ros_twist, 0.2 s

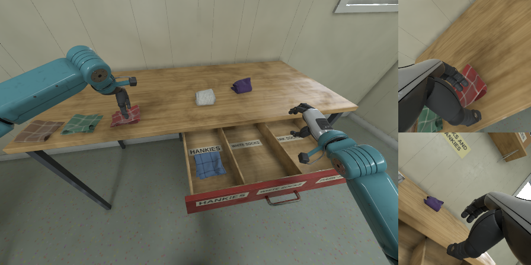R 609 -348 882, 71 0 -70, 70 0 71, 59, tips 15 10 124, 21 84 125, 4 84 125. L 666 281 895, -6 -2 -100, -95 -32 6, 54, tips 15 -12 124, 21 -81 125, 4 -81 125. Base. Head 0 45. Camera 210 0 1227, 71 0 -71, 0 -100 0

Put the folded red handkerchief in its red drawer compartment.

right_twist: {linear: {x: 0.000, y: 0.000, z: 0.000}, angular: {x: 0.00, y: 0.00, z: 0.00}}
right_gripper: {position: 0.060}
right_thumb: {thumb_x: 0.000, thumb_y: 0.000, thumb_z: 0.000}
right_index: {index_x: 0.000, index_y: 0.000, index_z: 0.000}
right_middle: {middle_x: 0.000, middle_y: 0.000, middle_z: 0.000}
left_twist: {linear: {x: 0.031, y: 0.118, z: -0.026}, angular: {x: -0.03, y: 0.04, z: 0.07}}
left_gripper: {position: 0.060}
left_thumb: {thumb_x: -0.001, thumb_y: 0.014, thumb_z: 0.000}
left_index: {index_x: 0.000, index_y: -0.010, index_z: 0.000}
left_middle: {middle_x: 0.005, middle_y: -0.011, middle_z: 0.000}
cmd_vel: {linear: {x: 0.000, y: 0.000}, angular: {z: 0.00}}
head: {pan: 0.00, tilt: 0.00}
